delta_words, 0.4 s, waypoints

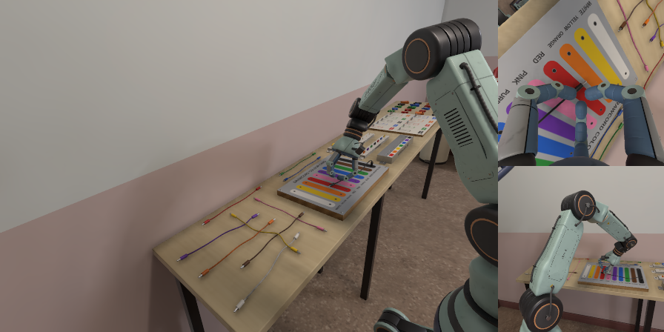R 261 444 789, -44 85 -29, -83 -26 50, 15, tips 0 -16 131, 13 7 131, -13 8 131. Base. Camera 495, -4 42 91, 100 9 0

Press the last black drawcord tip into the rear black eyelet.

R left 8 down 22 near 5 open 4t500499502i502501501m498500501 B500500500
